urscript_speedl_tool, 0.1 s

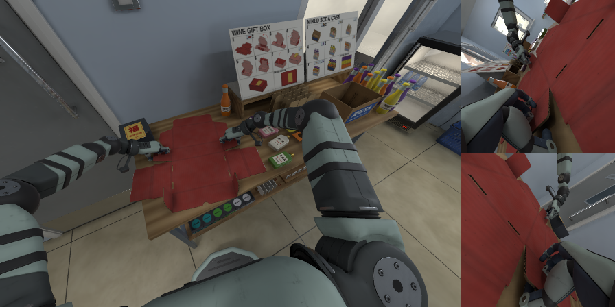R -6 564 501, -21 97 13, -98 -20 -7, 28, tips 13 12 90, 13 67 91, 5 37 62, -9 34 55. L -317 565 425, 12 97 22, -89 20 -41, 29, tips 13 -11 90, 13 -68 91, 5 -37 63, -8 -33 55. Base. Camera 1368, 0 79 62, 100 0 0

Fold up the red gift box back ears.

speedl(in_tool([-0.002, 0.008, -0.025, 0.65, -0.01, -0.03]), a=5) # right
rq_move(166) # right
set_thumb([0.000, 0.000, 0.000]) # right
set_index([0.000, 0.000, 0.000]) # right
set_middle([0.000, 0.000, 0.000]) # right
set_ring([0.000, 0.000, 0.000]) # right
speedl(in_tool([-0.006, -0.009, -0.025, -0.66, -0.05, 0.04]), a=5) # left
rq_move(165) # left
set_thumb([0.000, 0.000, 0.000]) # left
set_index([0.000, 0.000, 0.000]) # left
set_middle([0.000, 0.000, 0.000]) # left
set_ring([0.000, 0.000, 0.000]) # left
set_base([0.000, 0.000, 0.00])
